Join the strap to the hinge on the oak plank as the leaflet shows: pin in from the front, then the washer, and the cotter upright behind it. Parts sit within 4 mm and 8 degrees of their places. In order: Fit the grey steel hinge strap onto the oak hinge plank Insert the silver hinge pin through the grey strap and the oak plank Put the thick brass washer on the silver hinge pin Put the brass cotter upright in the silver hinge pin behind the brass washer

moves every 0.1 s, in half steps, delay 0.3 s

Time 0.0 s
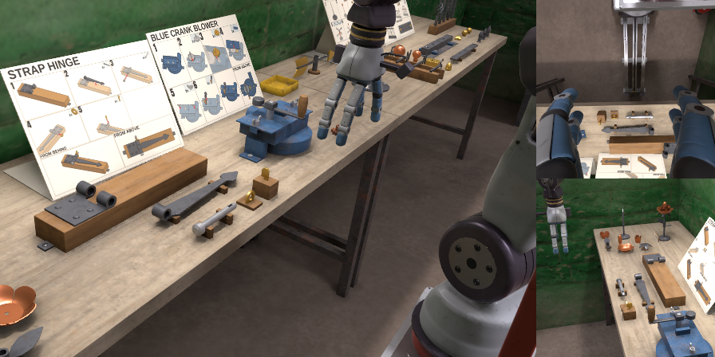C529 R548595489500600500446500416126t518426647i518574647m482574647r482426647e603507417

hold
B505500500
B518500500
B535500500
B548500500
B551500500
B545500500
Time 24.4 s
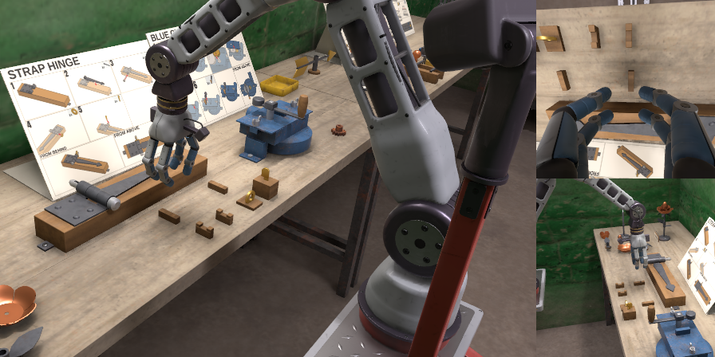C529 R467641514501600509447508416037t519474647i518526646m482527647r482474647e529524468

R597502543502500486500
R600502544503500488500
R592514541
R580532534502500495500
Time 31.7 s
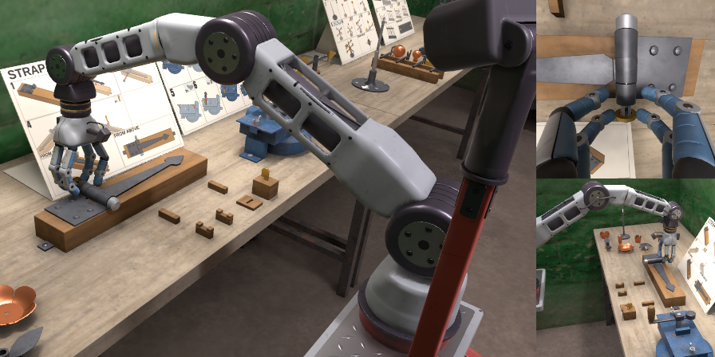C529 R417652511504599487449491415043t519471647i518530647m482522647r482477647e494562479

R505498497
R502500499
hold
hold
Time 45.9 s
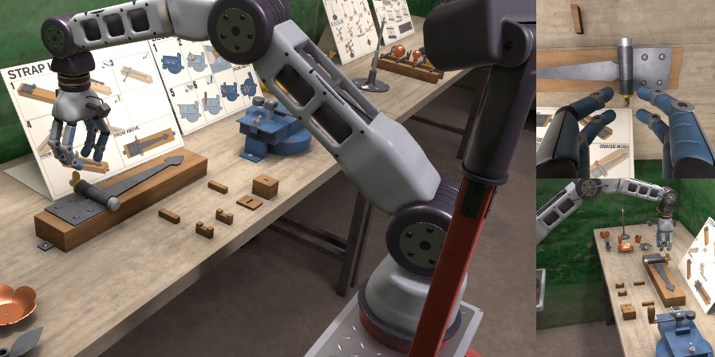C529 R419633510504600498446500416030t519477646i518523647m482523647r482477646e499552473

R526456481
R520466486
R512482492
R505492497
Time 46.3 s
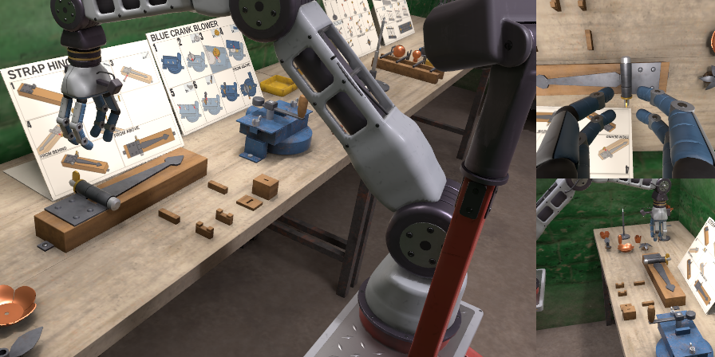C529 R426620505504600498446500416030t519477646i518523647m482523647r482477646e506541469

hold
R500500500
hold
hold
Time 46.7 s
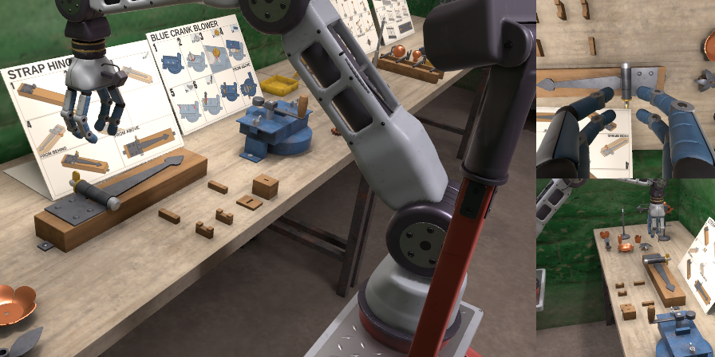C529 R428617504504600498446500416030t519477646i518523647m482523647r482477646e509538467

hold
hold
R497500499
hold
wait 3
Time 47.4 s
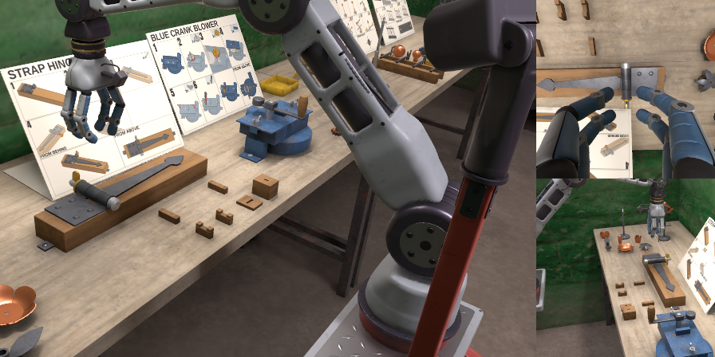C529 R428617504504600498446500416030t519477646i518523647m482523647r482477646e509538467

hold
hold
hold
hold
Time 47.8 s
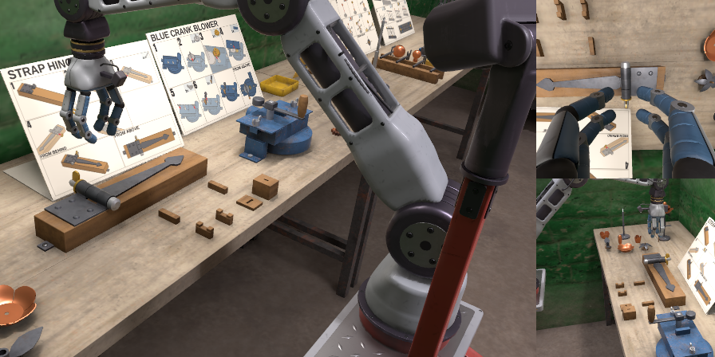C529 R428617504504600498446500416030t519477646i518523647m482523647r482477646e509538467

hold
hold
hold
hold
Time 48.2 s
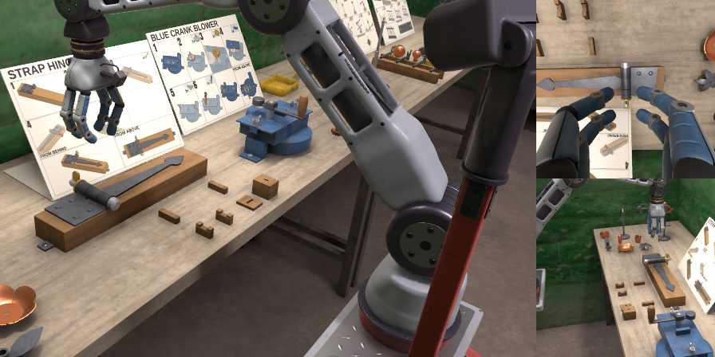C529 R428617504504600498446500416030t519477646i518523647m482523647r482477646e509538467

done
